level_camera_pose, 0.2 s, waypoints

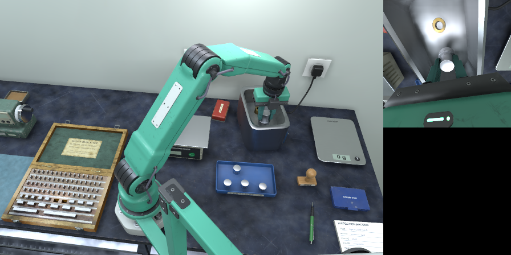R 269 791 728, 0 100 0, 100 0 8, 29. Camera 1805, 0 76 65, 100 0 0
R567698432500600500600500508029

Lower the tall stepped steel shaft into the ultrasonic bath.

R567702431500600500600500508019
